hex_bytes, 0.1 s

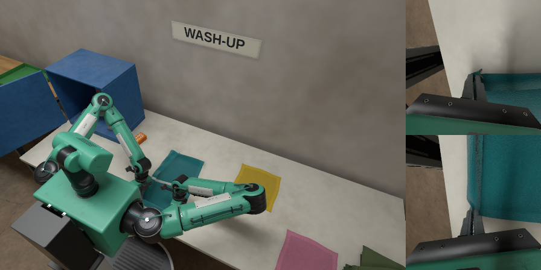R -111 1205 597, -15 94 -30, 24 33 91, 3. L -316 1208 702, -16 94 -30, 63 33 70, 4. Base. Camera 1236, 2 71 70, 100 -2 0

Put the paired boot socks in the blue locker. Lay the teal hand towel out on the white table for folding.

7FD80780180F804815FF9800800800800800800F10800800800
